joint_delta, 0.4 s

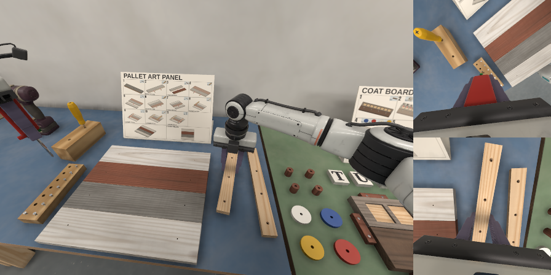R joints 80 16 -87 67 81 -86 -115, 554 -89 30, 0 0 -100, -24 -97 0, 39. L joints 115 54 -112 55 -77 97 -36, 531 507 220, 0 0 -100, -58 -82 -1, 42. Torso joints 316. Base. Head 0 40. Camera 156 0 515, 77 0 -64, 0 -100 0

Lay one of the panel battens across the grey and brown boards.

R538503511541526463521490 L501501500502500500501490 T501 B500500500 E500500
